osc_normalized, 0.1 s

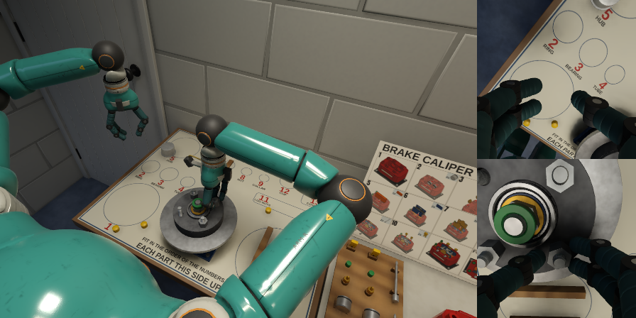R 421 -64 132, 0 -1 -100, 100 6 -1, 21, tips 0 -19 145, 12 20 147, -12 18 147. L 479 259 211, 0 0 -100, 62 -78 0, 27, tips 0 23 145, 12 -21 146, -12 -22 146. Base. Camera 19 -293 710, 68 28 -67, 42 -91 5

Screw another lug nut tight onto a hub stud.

[0.005, -0.006, -0.004, -0.001, 0.009, 0.361, 0.70, 0.000, 0.021, 0.007, 0.000, -0.032, 0.007, 0.000, 0.000, 0.000, 0.000, 0.000, 0.000, 0.000, 0.000, 0.000, 0.57, 0.000, 0.000, 0.000, 0.000, 0.000, 0.000, 0.000, 0.000, 0.000, 0.000, 0.000, 0.000]
